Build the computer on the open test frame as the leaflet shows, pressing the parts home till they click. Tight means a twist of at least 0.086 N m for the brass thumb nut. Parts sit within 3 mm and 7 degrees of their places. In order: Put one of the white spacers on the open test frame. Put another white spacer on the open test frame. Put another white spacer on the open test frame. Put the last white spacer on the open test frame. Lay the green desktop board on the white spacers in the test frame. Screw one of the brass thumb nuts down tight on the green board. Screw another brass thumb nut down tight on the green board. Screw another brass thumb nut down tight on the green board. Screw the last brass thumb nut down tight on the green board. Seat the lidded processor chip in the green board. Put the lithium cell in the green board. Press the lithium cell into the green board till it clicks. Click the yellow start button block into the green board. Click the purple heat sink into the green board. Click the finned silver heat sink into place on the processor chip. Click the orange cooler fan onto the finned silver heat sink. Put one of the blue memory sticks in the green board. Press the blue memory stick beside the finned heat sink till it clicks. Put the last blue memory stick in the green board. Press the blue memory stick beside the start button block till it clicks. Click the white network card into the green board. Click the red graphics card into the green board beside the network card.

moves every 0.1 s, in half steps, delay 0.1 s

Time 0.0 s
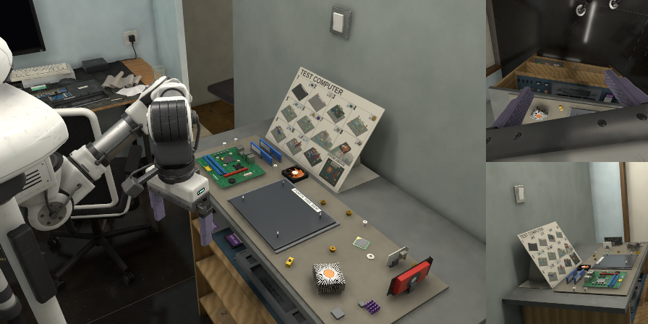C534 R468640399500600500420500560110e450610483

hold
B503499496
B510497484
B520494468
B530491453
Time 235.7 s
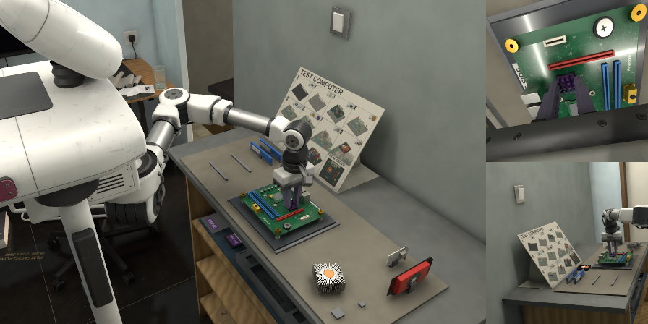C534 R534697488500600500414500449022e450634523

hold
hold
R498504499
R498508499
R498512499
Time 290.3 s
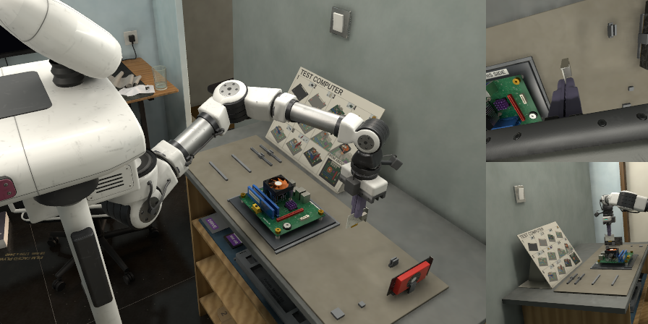C534 R568679456501600500551500414000e491619499

R397510573e396510567
R405516566
R416524557
R443532539
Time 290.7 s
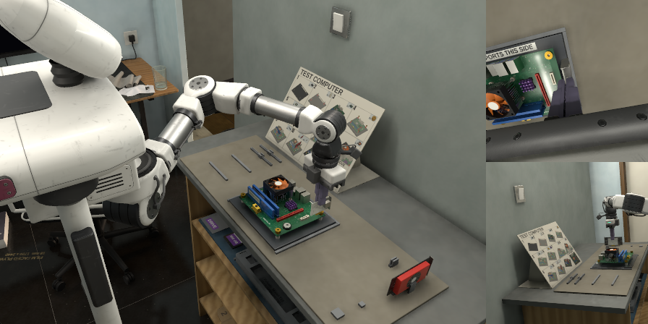C534 R548681470501600500551500414000e470622513

R469532521
R488520509
hold
hold
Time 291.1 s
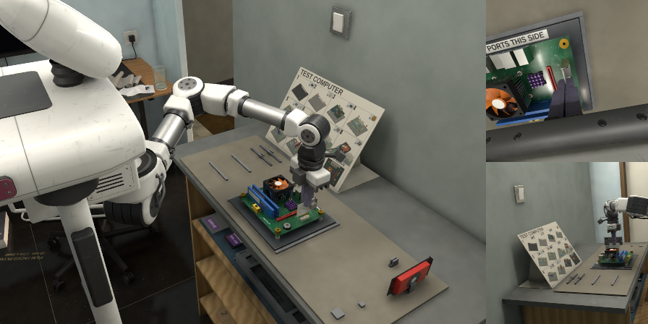C534 R542686475500600500551500414000e462624517

hold
R500500500
R500504500
R498510499
R498512499498500499500
R500510500
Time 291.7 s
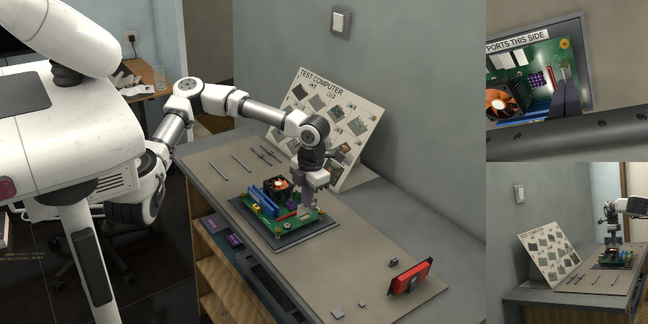C534 R542687475500600500551500414000e462624518

R500510500
R500510500
hold
hold
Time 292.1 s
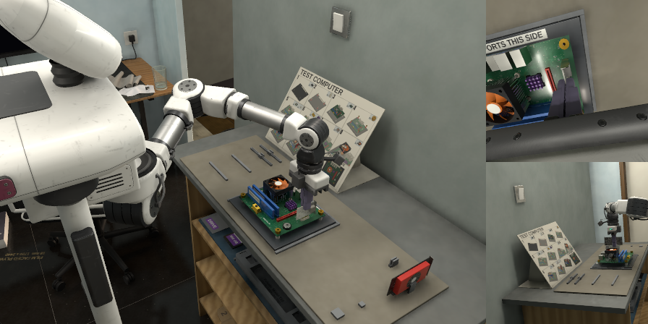C534 R542689475501600499551499414000e461625518

R500504500
R500508500
R500512500
R500516500
R500520500
R500526500
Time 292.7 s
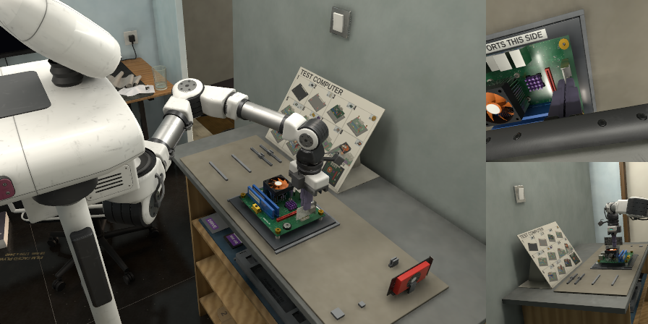C534 R542689475501600500551499414000e462626518

R502530501
R500534503
R499538502
R500542500
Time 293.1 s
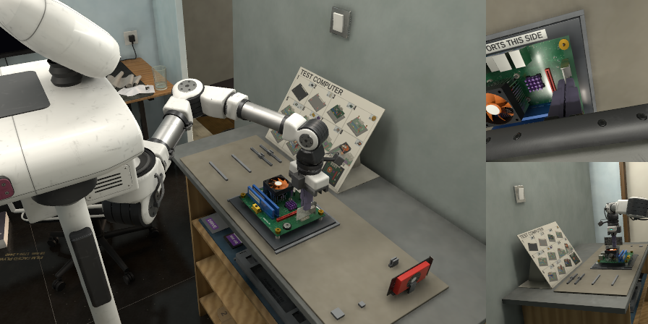C534 R542689475501600500551499414000e462626518

R503504502
R502504501
hold
hold
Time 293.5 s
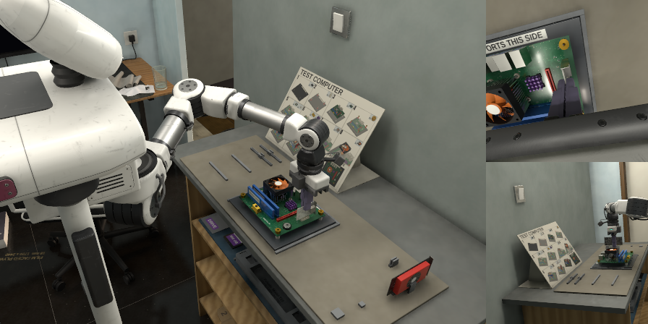C534 R542689475500600500551499414000e462625518

hold
hold
R500500500
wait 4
R500500500500500500510
hold
hold
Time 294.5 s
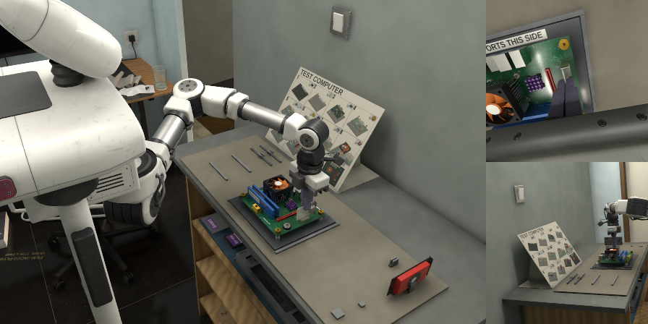C534 R542689475500600499551499414000e462625518

hold
hold
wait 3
R501482498
R506464495
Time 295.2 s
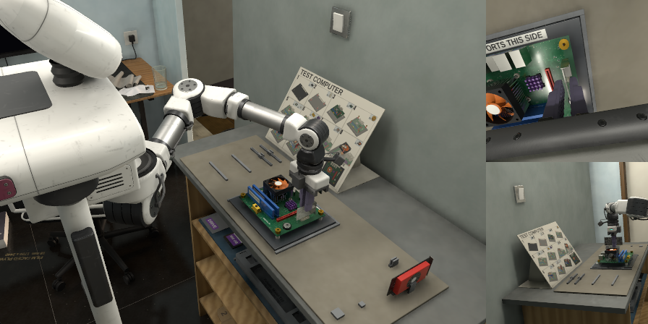C534 R542689475500600500551499414010e462625518

R531456469
R560462440500500500517
R582474419
R588484411
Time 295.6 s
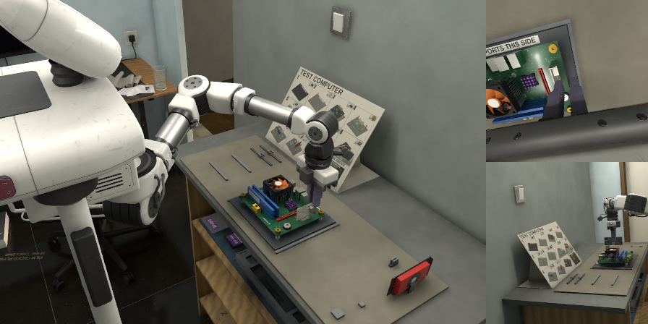C534 R548681468500600499551499414010e469622514

R589492409
R592496409
R592500409
R592502409
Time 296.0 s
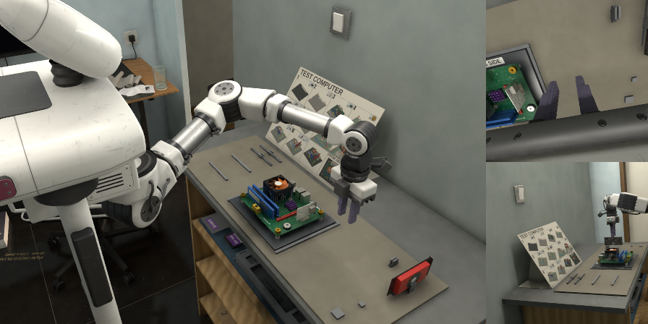C534 R566679450500600499551500414027e491621500

R592504409501500498500
R591508411
R584514416
R574518426
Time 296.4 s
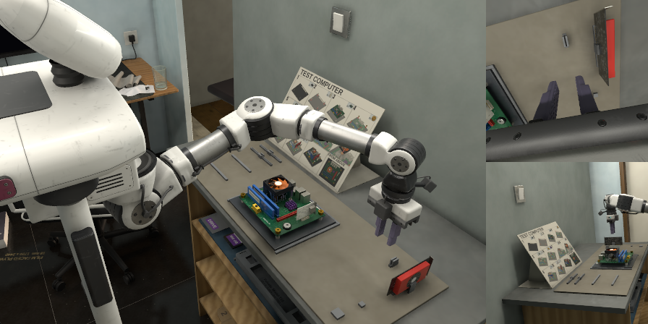C534 R585680431500600500551500414027e509624480

R556524447
R533526470
R516518489
hold
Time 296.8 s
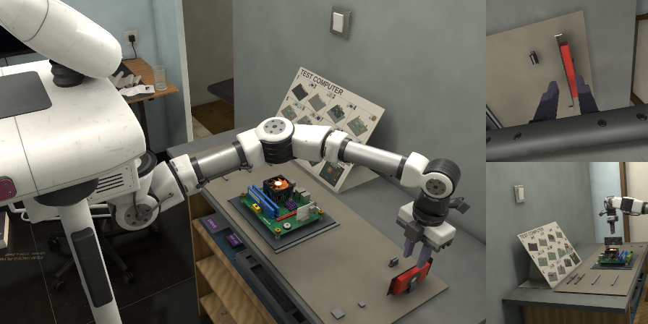C534 R597684419500600500551500414027e518629464

hold
hold
R500512500
R501524498
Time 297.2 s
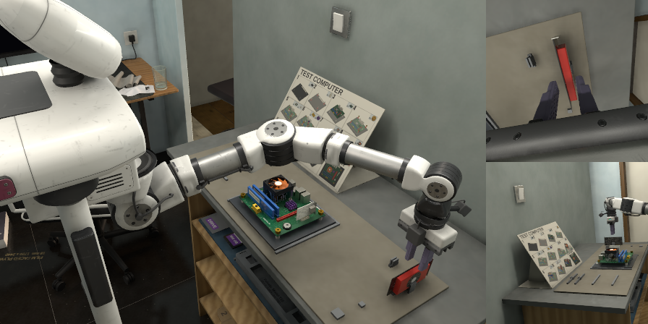C534 R597685418500600500551500414027e519629464

R501532498
R500530500
R500528500
R500524500
